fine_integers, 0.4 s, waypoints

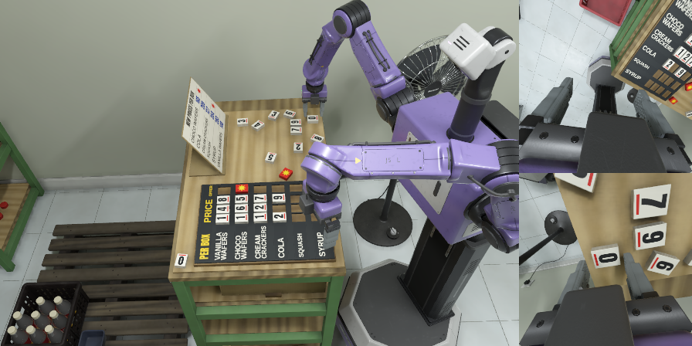R 160 -620 56, 0 0 -100, 93 -37 0, 54. L 500 100 404, 0 0 -100, 0 -100 0, 94. Base. Camera 801 624 1262, -20 -63 -75, -93 35 -5
15955,-62043,5626,-26003,-17577,-14,5377,50010,9981,40378,31409,-7,9,9400,0,0,0

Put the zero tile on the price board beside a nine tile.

16040,-62058,3141,-26091,-17468,8,5377,50014,10007,40368,31411,-8,9,9400,1,1,2
